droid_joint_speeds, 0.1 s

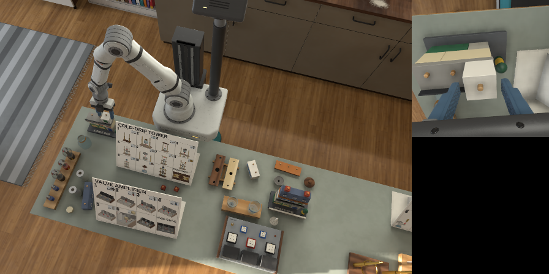R joints 81 26 133 33 23 -111, 167 -375 925, 21 0 -98, 0 100 0, 59. Torso joints 562. Base. Camera 824 285 2474, -39 -7 -92, -24 97 3

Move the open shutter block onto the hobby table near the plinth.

[-0.06, -0.54, -0.09, -0.78, 0.56, 0.81, 0.46, 0.000, 0.000, 0.000, 0.00]
